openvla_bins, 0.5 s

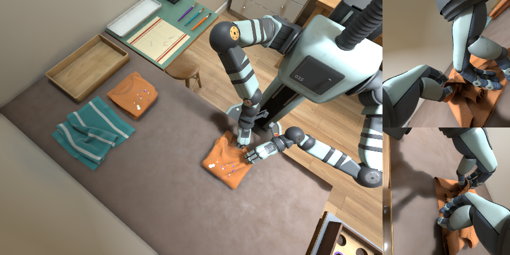R 231 63 877, -7 27 96, -3 96 -27, 11, tips 13 28 104, 18 51 105, 3 51 105, -11 51 102. L 247 127 806, -51 52 68, 72 -17 67, 0, tips 14 -38 102, 17 -51 105, 3 -49 104, -11 -46 102. Base. Camera 1616, 7 -37 -93

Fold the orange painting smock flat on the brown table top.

128 128 128 128 128 128 41 128 128 128 128 128 128 128 127 129 128 128 128 141 125 138 128 128 128 0 128 128 128 128 128 128 128 128 128 128 128 128 128 128 128
